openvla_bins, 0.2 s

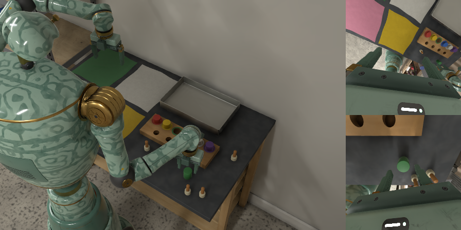R 62 221 1597, -1 67 75, 93 28 -23, 59. L -264 -234 1578, 0 67 75, 94 26 -24, 110. Base. Camera 1413, 0 -66 -75

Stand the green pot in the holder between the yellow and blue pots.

128 132 134 128 127 127 123 128 128 128 128 128 128 255 128 128 128
